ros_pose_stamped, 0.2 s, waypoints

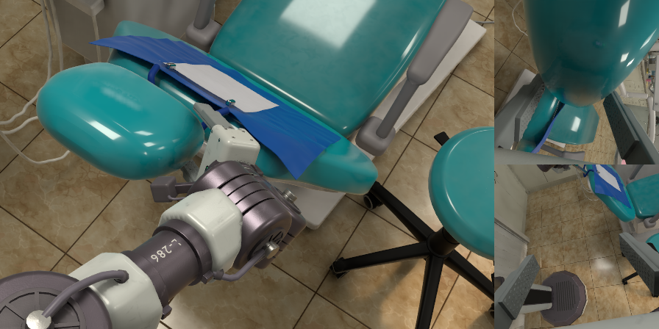R 445 -25 1346, -5 77 -64, 100 5 -3, 104. L 432 671 1059, 44 71 -55, 67 15 73, 72. Camera 111 440 1772, 41 19 -89, 55 -83 8
right_pose: {position: {x: 0.4449, y: -0.0249, z: 1.3465}, orientation: {x: -0.630, y: -0.650, z: -0.284, w: 0.317}}
right_gripper: {position: 0.1040}
left_pose: {position: {x: 0.4324, y: 0.6710, z: 1.0590}, orientation: {x: 0.446, y: 0.758, z: 0.476, w: 0.011}}
left_gripper: {position: 0.0724}

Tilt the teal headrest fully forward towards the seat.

right_pose: {position: {x: 0.4499, y: -0.0242, z: 1.3448}, orientation: {x: -0.631, y: -0.649, z: -0.283, w: 0.317}}
left_pose: {position: {x: 0.4251, y: 0.6743, z: 1.0654}, orientation: {x: 0.453, y: 0.752, z: 0.479, w: 0.022}}
left_gripper: {position: 0.1005}
